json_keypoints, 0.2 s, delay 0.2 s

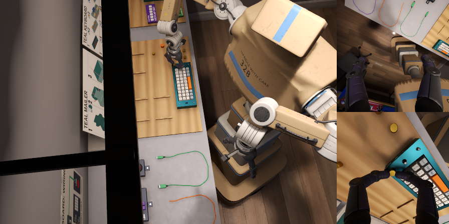R 177 -451 47, -1 0 -100, -27 96 0, 10, tips 0 -14 130, 0 12 131. L 353 207 472, 0 0 -100, 0 -100 0, 126, tips 0 75 146, 0 -74 147. Base. Camera 721 395 1633, -21 -37 -91, -83 56 -3
{"right": {"points": [177.4, -450.8, 167.0, 180.7, -465.7, 47.0, 172.7, -436.9, 47.0], "thumb": [0.0, -14.2, 130.2], "index": [0.0, 12.2, 130.6]}, "left": {"points": [353.1, 206.8, 592.3, 352.9, 133.8, 472.3, 352.9, 279.9, 472.3], "thumb": [0.0, 74.6, 146.0], "index": [0.0, -74.0, 146.6]}, "base": [0.0, 0.0, 0.000]}

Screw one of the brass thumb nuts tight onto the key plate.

{"right": {"points": [177.0, -451.5, 166.4, 172.1, -460.5, 46.4, 179.9, -442.1, 46.4], "thumb": [0.0, -0.4, 121.8], "index": [0.0, -8.7, 116.4]}, "left": {"points": [353.0, 207.0, 592.3, 352.8, 133.9, 472.4, 352.8, 280.0, 472.3]}, "base": [0.2, 0.1, 0.000]}
